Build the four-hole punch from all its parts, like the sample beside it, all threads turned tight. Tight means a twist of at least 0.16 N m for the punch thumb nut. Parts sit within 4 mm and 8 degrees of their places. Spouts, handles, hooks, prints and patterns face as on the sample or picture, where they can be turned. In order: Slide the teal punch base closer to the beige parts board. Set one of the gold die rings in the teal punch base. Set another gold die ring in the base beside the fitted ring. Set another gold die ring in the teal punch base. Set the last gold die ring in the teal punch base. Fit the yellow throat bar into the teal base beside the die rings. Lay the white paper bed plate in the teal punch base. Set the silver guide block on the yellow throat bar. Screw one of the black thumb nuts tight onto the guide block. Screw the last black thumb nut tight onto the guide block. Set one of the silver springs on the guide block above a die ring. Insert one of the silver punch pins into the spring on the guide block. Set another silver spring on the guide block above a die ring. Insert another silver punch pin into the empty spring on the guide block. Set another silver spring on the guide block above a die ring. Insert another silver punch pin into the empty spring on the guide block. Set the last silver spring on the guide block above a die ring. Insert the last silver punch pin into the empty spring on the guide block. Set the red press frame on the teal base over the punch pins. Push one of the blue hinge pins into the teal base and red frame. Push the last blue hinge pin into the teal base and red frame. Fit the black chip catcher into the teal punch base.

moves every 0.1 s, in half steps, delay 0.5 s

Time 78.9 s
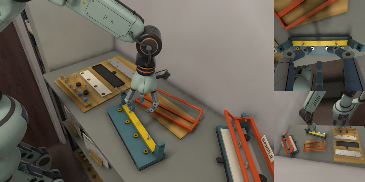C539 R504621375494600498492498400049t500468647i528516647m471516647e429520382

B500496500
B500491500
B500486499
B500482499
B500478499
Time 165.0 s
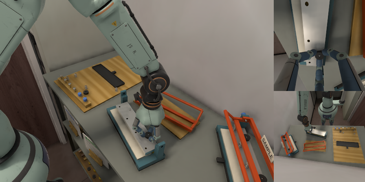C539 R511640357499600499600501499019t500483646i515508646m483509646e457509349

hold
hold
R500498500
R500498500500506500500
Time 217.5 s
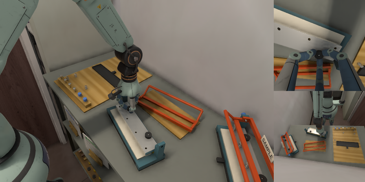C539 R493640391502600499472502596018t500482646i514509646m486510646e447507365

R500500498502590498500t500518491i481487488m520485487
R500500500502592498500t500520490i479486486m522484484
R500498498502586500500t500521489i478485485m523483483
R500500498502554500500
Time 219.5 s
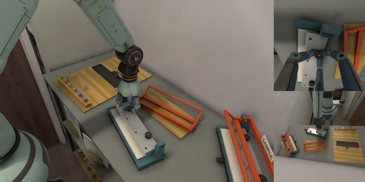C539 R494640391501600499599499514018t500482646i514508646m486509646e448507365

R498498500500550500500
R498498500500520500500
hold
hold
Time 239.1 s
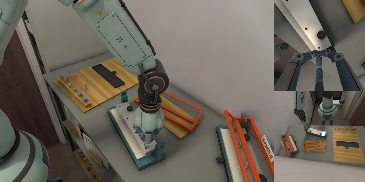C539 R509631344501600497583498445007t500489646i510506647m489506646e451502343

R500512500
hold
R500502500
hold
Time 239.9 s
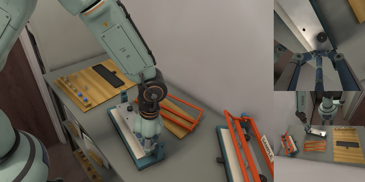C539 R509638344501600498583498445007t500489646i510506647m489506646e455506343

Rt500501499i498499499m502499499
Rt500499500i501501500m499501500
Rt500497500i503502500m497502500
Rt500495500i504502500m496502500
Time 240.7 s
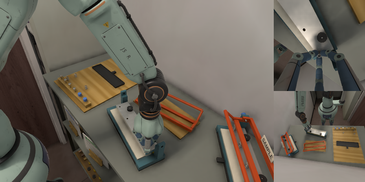C539 R509638344500600498583499445010t500487646i510506647m487507646e455506343

hold
R500498500
R500494502t500498501i502501500m498501501
R498486504
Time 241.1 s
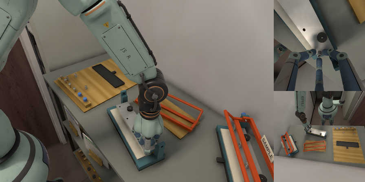C539 R509638344500600498583499445021t500482646i516509647m483510646e455506343

R493476509t500498500
R480464520m499500500
R465458534
R447462552500502500500
R436472565
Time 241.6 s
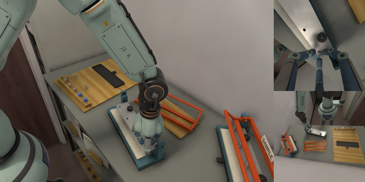C539 R509637345500600498583499445023t500480647i517510647m483510647e455505343

R429482573502502500500
R423492578
R423498576
R421500578500502502500
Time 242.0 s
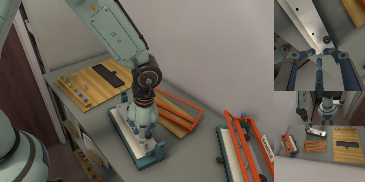C539 R503629350500600498583499444026t500479646i518511647m482510647e448500344

R421500578
R421500578502502502500
R422500580
R423502578502502502500
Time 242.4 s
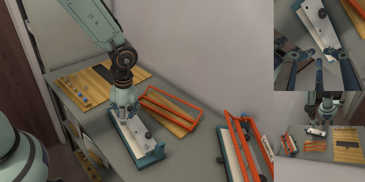C539 R487626367501600498582498443026t500479646i518511647m482510647e436495349

R422504580
R423506578502502502500
R425512576
R423518578502502502500
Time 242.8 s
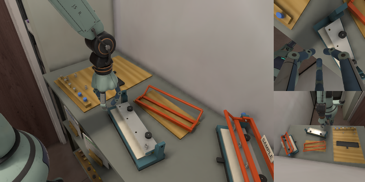C539 R470625384501600498582498442026t500479646i518511647m482510647e428492354

R425528576
R425534578502502502500
R429536573502502502500
R435534569
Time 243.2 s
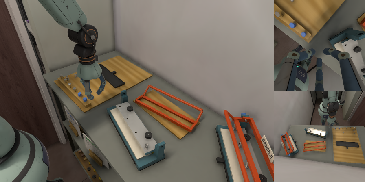C539 R453626401501600499581499441026t500479646i518511647m482510647e422492360

R447528554
R460522540502502502500
R477512526
R489506511
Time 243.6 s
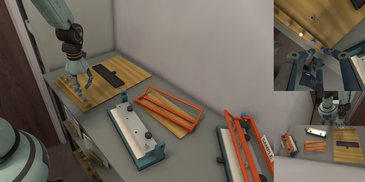C539 R436633417500600499580499440026t500479646i518511647m482510647e419496371

R496502504
hold
hold
hold
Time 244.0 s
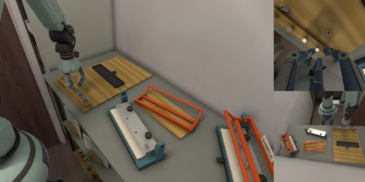C539 R425638428500600499579500439026t500479646i518511647m482510647e416501382

hold
R500504500
R500510500
R500516500
R500522498
R500518498
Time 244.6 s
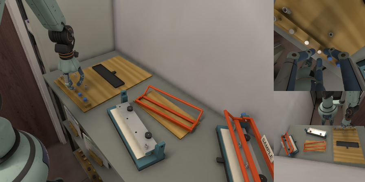C539 R424639429500600500579500439026t500479646i518511647m482510647e415502384

R500512500
hold
hold
Rt500504500i495497500m505497500
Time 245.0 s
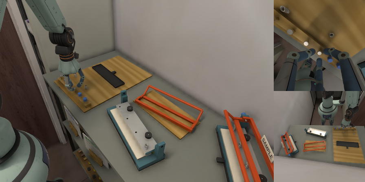C539 R424641429500600500579500439026t500479646i518511647m482510647e416503385

hold
Rt500504500
Rt500504501i495497500m505497500
Rt500504500i495497500m505497500
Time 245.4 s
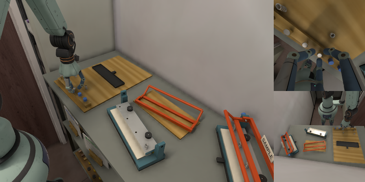C539 R424644429500600500579500439026t500479646i518511647m482510647e416505387

Rt500505500i495497500m505497500
Ri499500499m501500499
Rt500504498i495497497m506497497
Rt500507496i490495494m510495494
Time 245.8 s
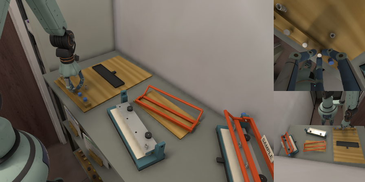C539 R424644429500600500579500439016t500483646i514508647m486508647e416504387

Rt500509495i487492492m513492492
Rt500508496i488493493m512493493
hold
hold
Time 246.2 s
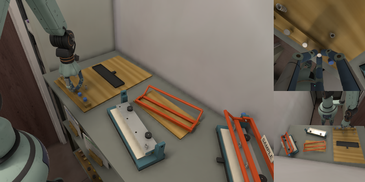C539 R424643429500600500579500439012t500486647i512507648m488507648e416504387

R500498500
R500496500
R500488500
R500480500
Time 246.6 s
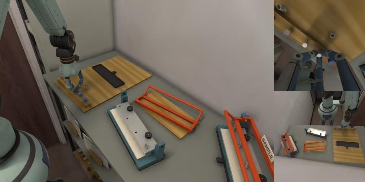C539 R424644429500600500579500439009t500487646i511506646m489506647e416504387

R500470500
R502464498
R507460493
R515458484
R529460471
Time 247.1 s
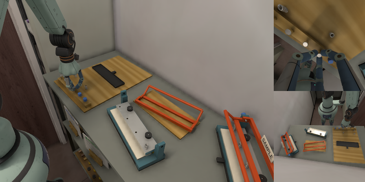C539 R424642429500600500579500439009t500487646i511506646m489506647e416504386

R544464455498498498500
R556466442
R568466433
R571468430500498500500
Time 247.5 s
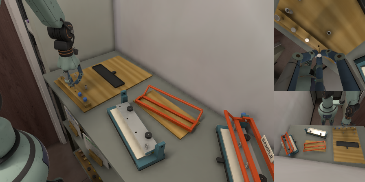C539 R426634428500600500579500439009t500487646i511506646m489506647e415500380

R571472428
R573478426498498498500
R573484424498498498500
R573490426
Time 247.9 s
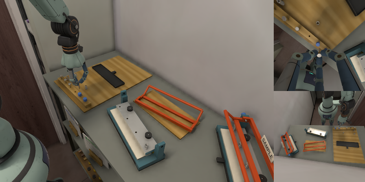C539 R436626417500600500580500440009t500487646i511506646m489506647e416494370

R575496426498498498500
R577500424
R575500426
R575500426498498498500
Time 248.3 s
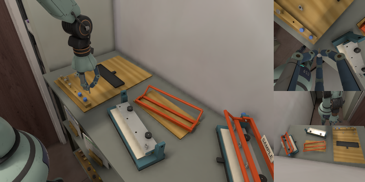C539 R452620402500600500581500441009t500487646i511506646m489506647e418490358

R577502424
R577504424
R575504426500498498500
R577506424
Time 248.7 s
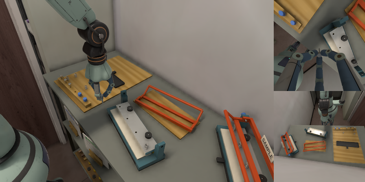C539 R468619385500600500581500442009t500487646i511506646m489506647e421490352

R577508424498498498500
R573510428
R568510435498498498500
R557508444
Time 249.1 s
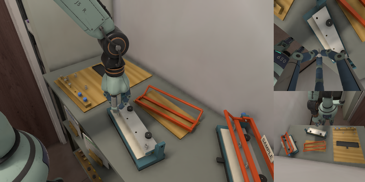C539 R484619369500600500582500443009t500487646i511506646m489506647e428491349

R540506460
R524502476
R511502489
R504500498
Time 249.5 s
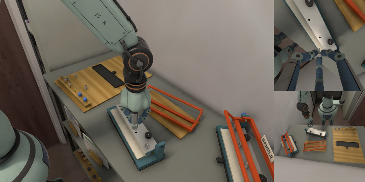C539 R501621352501600500583499444009t500487646i511506646m489506647e438495345

hold
hold
hold
R500500500
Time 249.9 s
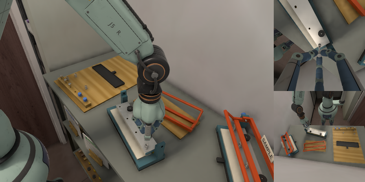C539 R508622345501600500583499444009t500487646i511506646m489506647e445498341

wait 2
R500504500
R500510500
R500520500498500502500
R500526500498500504500
R500528500
R502526500500500502500
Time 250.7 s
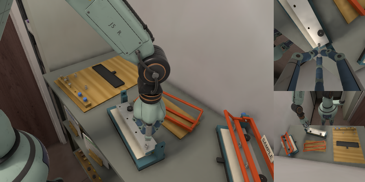C539 R509622344501600499583498444009t500487646i511506646m489506647e445498341

R500524500
R500520500
R500518500
R500514500
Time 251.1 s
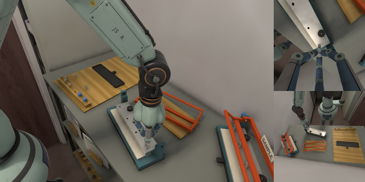C539 R508626344500600498583499445009t500487646i511506646m489506647e448500342

R500510500
R500506500
R500504500
hold
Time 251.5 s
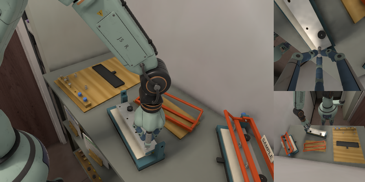C539 R509631344499600499583500445009t500487646i511506646m489506647e451503342

hold
Rt500508496i488495494
hold
hold
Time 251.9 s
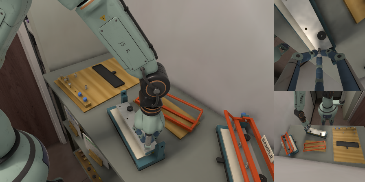C539 R509633344499600499583500445009t500487646i511506646m489506647e453504342

R500502500
R500506500
R500508500
R500508500
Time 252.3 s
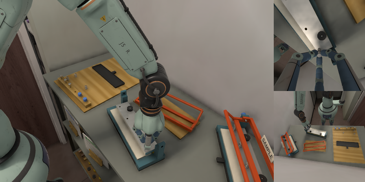C539 R509634344499600499583500445009t500487646i511506646m489506647e453504342

hold
R500502500t500506497i492495496m509495495
Rt500502499i497498499m503498499
Rt500499500i501501500m499501500
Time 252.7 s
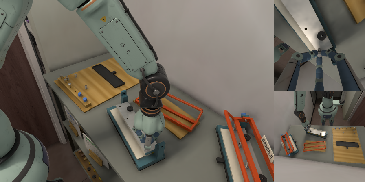C539 R509634344499600499583500445009t500487646i511507646m489506647e453504342

Rt500497500i502502500m497502500
Rt500495500i504503500m496502500
Rt500494500i506503500m494503500
Rt500496500i504502500m496502500
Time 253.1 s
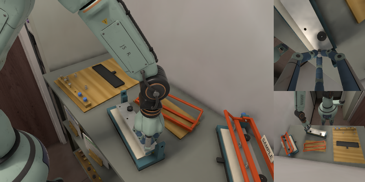C539 R509636344499600499583500445009t500487646i511507647m489506647e454505343

hold
hold
hold
R500498500
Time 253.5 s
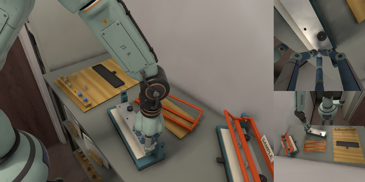C539 R509636344499600499583500445015t500484646i513508647m486508647e454505343

R498494500t500499500i501500500m499501500
R496486502
R495476509
R486466522
R473460535
R459462552
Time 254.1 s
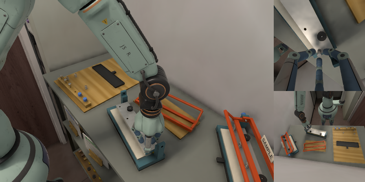C539 R509635344499600499583500445024t500480646i517510647m483510647e454505343

R449470568500502500500
R441482576
R438490581
R438496581502502502500
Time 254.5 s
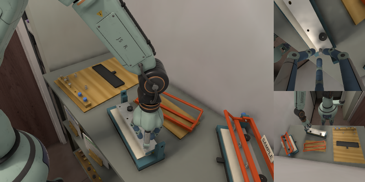C539 R507630347499600499583500445025t500479646i518510647m482511647e450502343

R438500583
R436502583502502500500
R436500583
R438500583
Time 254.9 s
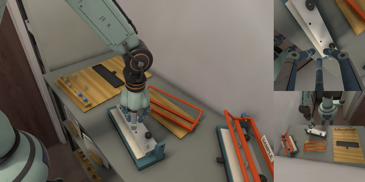C539 R496624360500600498583499444026t500479646i518510647m482511647e439496348

R436500585502502502500
R436500585
R436502585
R438508583502502500500
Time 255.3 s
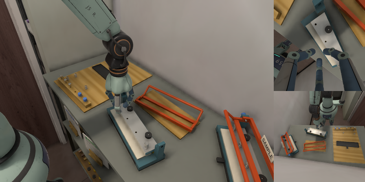C539 R482623379500600498582499443026t500479646i518510647m482511647e432494353

R440514580
R442524578502502502500
R443534576
R443542574
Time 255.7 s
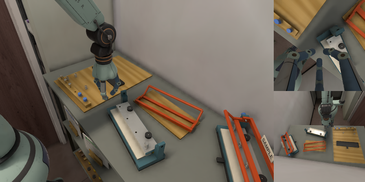C539 R468623397500600499582499442026t500479646i518510647m482511647e427493359

R443548574502502500500
R447548572
R450544565
R459536554502502502500
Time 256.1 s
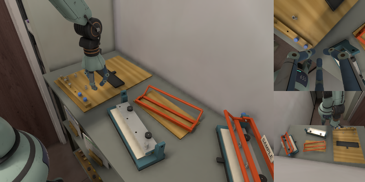C539 R455626415500600499581499441026t500479646i518510647m482511647e424496369

R468528539
R482516524
R493506511500500500500
R498502504
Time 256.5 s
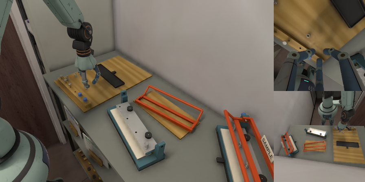C539 R442636431500600499580499440026t500479646i518510647m482511647e423503383

hold
hold
hold
hold
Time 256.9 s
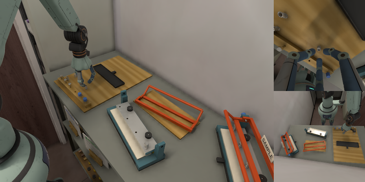C539 R435643440500600499580500439026t500479646i518510647m482511647e421509391

R500504500
R500508500
R502514500
R502518498502500500500
R500520498
R500518500
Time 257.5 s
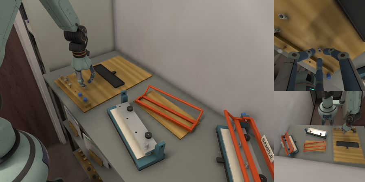C539 R435643440500600499580500439026t500479646i518510647m482511647e421509391

R500514502
R500508502
R500504500
hold
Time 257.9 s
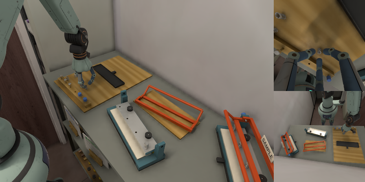C539 R435646440500600500580500439026t500479646i518510647m482511647e421511392

hold
Rt500505500i495497500m505497500
hold
Rt500505500i495497500m505497500
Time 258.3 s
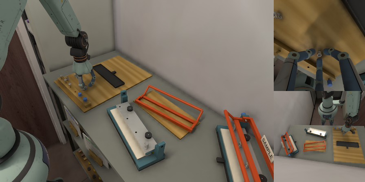C539 R435649440500600500580500439026t500479646i518510647m482511647e422513394

Rt500505500i495497499m505497499
Rt500505500i495497499m505497499
Rt500505500i495497500m505497500
Rt500501500i499500500m501500500
Rt500503498i496497497m504497497
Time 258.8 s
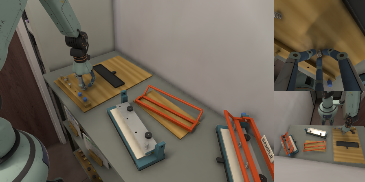C539 R435649440500600500580500439019t500482647i515509647m485509647e422513394

Rt500506496i491495494m509495494
Ri492495495
Rm508496496
Ri493496496m507496496
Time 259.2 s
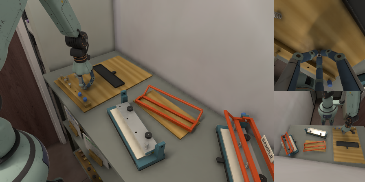C539 R435649440500600500580500439009t500487647i511506647m489507647e422513394

hold
hold
R500498500
R500494500
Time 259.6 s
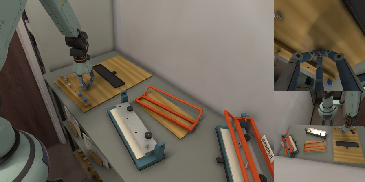C539 R435649440500600500580500439008t500487646i510506646m490506646e422513394

R502486498
R504478496
R513470485
R523460472
R538456454498498500500
R548454441
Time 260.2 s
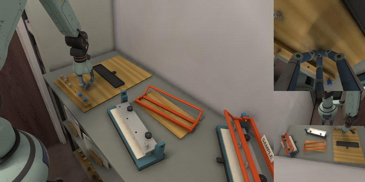C539 R435648440500600500580500439008t500488646i510505646m490506646e422512394

R555458430
R563460423498498500500
R565468423
R566476421498498500500
